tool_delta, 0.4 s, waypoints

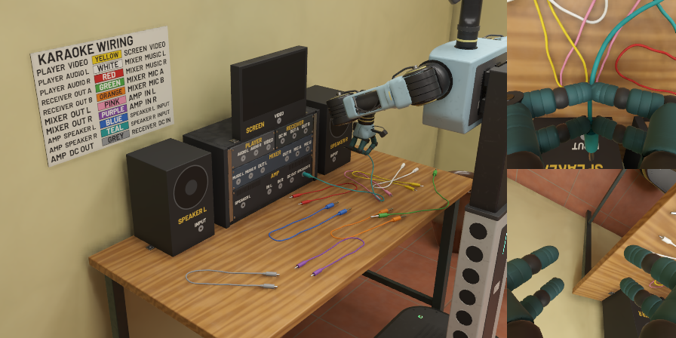R 783 825 2368, -30 95 6, -19 0 -98, 58, tips 19 -37 119, 19 37 119, -19 37 119, -19 -36 119. L 399 910 2110, -4 100 1, -68 -2 -74, 0, tips 19 5 107, 19 -6 107, -19 -8 107, -19 8 107. Base. Camera 1015, 0 41 91, 100 1 0

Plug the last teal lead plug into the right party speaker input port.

R500500500500500500499t500500500i500500500m500500500r500500500 L469486576501498500500t500493494i500512490m500513490r500487490 B500500500
